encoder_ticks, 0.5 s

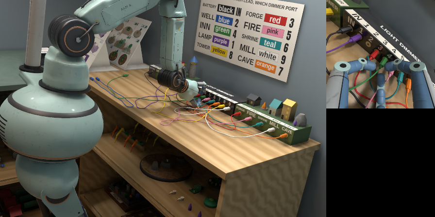R joints 1 50 120 -19 -59 87, 596 55 35, 85 26 -46, 32 -94 7, 21, tips 0 -20 133, 15 9 132, -15 10 132. Torso joints 311. Base. Camera -437 -1158 539, 54 77 -34, 84 -54 11
2063,2620,3417,1831,1381,3042,21,0,-20,133,15,9,132,-15,10,132,311,0,0,2048

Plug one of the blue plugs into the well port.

2064,2615,3433,1833,1370,3039,20,0,-19,132,17,10,132,-17,10,132,311,0,0,2048
